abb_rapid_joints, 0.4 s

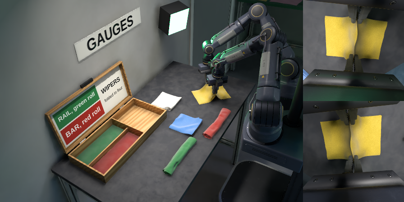R joints 11 46 22 93 -38 56 -107, 492 -163 62, -8 8 -99, 67 74 1, 4. L joints -74 70 -52 97 50 46 -39, 414 -93 59, 9 -7 -99, -67 -74 -1, 3. Torso joints 492. Base. Camera -94 1193 1068, 48 -63 -62, -82 -56 -7
T_ROB_R: MoveAbsJ [11.4,46.5,21.9,92.7,-37.9,56.0,-106.8], vmax, fine, tool0;
T_ROB_R: g_MoveTo 4.1;
T_ROB_L: MoveAbsJ [-74.0,70.3,-52.3,96.8,50.0,46.1,-39.2], vmax, fine, tool0;
T_ROB_L: g_MoveTo 3.5;
Set_torso [491.8];
Set_base [0.0,0.0,0.0];

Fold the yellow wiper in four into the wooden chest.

T_ROB_R: MoveAbsJ [10.8,39.9,24.6,91.5,-32.8,61.2,-104.4], vmax, fine, tool0;
T_ROB_R: g_MoveTo 0.0;
T_ROB_L: MoveAbsJ [-76.3,64.8,-58.0,94.9,43.3,53.0,-40.5], vmax, fine, tool0;
T_ROB_L: g_MoveTo 0.0;
